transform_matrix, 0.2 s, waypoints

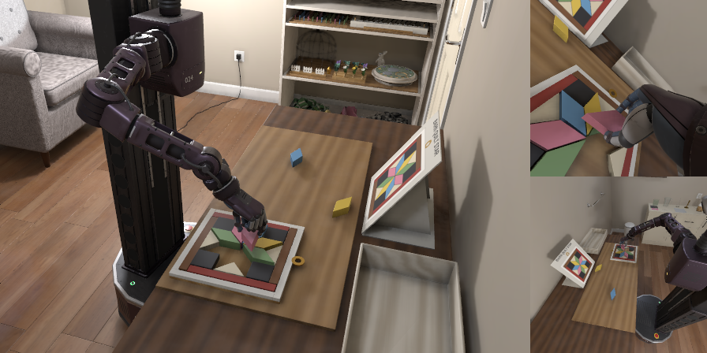R 511 -358 101, 1 1 -100, 98 19 1, 22, tips 12 15 104, 12 63 105, 6 37 57, -8 34 51, -18 33 46. Base. Camera 923 -1150 824, -36 76 -54, 89 45 3
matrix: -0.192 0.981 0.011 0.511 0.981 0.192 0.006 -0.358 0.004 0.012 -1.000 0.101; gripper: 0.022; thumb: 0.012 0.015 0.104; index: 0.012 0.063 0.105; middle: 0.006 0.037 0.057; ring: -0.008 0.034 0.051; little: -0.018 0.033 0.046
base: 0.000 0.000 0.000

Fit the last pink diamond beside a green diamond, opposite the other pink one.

matrix: -0.193 0.981 0.013 0.513 0.981 0.193 0.002 -0.389 -0.001 0.013 -1.000 0.086; gripper: 0.007; thumb: 0.013 0.019 0.103; index: 0.013 0.059 0.104; middle: 0.006 0.037 0.058; ring: -0.008 0.034 0.052; little: -0.018 0.033 0.047
